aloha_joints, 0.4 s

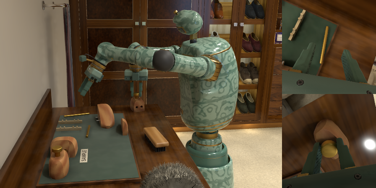R joints 107 -18 -80 67 -132 123 144, 436 165 80, -1 1 -100, -98 20 1, 28. L joints 119 37 -101 82 -131 87 35, 693 256 124, 54 12 -83, 22 -98 0, 50. Torso joints 236. Base. Camera 599 1671 499, -12 -96 -27, -99 12 1
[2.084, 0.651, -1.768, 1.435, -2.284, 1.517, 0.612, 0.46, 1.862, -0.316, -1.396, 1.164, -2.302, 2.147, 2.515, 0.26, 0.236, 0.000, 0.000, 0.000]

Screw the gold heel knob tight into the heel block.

[2.068, 0.656, -1.769, 1.442, -2.292, 1.504, 0.625, 0.46, 1.860, -0.316, -1.397, 1.162, -2.302, 2.146, 2.515, 0.17, 0.237, 0.000, 0.000, 0.000]
